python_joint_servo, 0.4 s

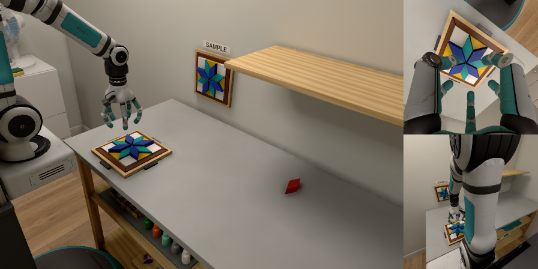R joints 2 -5 136 0 49 -69, 399 -13 160, 0 0 -100, 40 92 0, 80, tips 0 -48 147, 45 -15 147, 28 38 147, -28 39 147, -46 -15 147. Torso joints 622. Base. Camera -139 -892 722, 64 57 -52, 68 -73 4
arm.servo_j([0.038, -0.094, 2.372, -0.002, 0.863, -1.199])
arm.gripper.move(0.080)
arm.move_thumb(0.000, -0.048, 0.147)
arm.move_index(0.045, -0.015, 0.147)
arm.move_middle(0.028, 0.038, 0.147)
arm.move_ring(-0.028, 0.039, 0.147)
arm.move_little(-0.046, -0.015, 0.147)
torso.move(0.622)
base.move(0.000, 0.000, 0.000)

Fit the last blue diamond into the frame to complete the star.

finish()
